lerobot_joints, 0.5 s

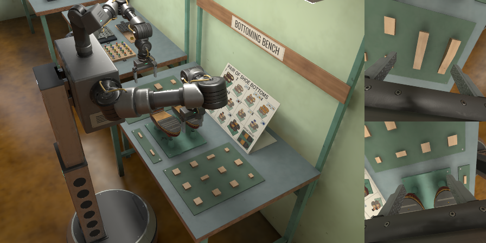R joints 105 35 -113 126 -72 2 87, 429 -235 209, 0 0 -100, -100 -4 -1, 81. L joints 104 41 -115 132 -71 -2 -89, 401 268 191, 0 0 -100, -100 -4 0, 108. Torso joints 839. Base. Camera -173 -1308 1315, 34 67 -66, 89 -45 0
{"right_j1.pos": 105.4, "right_j2.pos": 35.3, "right_j3.pos": -112.7, "right_j4.pos": 126.5, "right_j5.pos": -71.5, "right_j6.pos": 1.8, "right_j7.pos": 86.6, "right_grip.pos": 74, "left_j1.pos": 103.8, "left_j2.pos": 40.9, "left_j3.pos": -114.9, "left_j4.pos": 131.6, "left_j5.pos": -71.4, "left_j6.pos": -2.4, "left_j7.pos": -89.4, "left_grip.pos": 98, "t1.pos": 838.8, "forward.pos": 0.0, "left.pos": 0.0, "turn_left.pos": 0.0}

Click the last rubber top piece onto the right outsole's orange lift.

{"done": true}
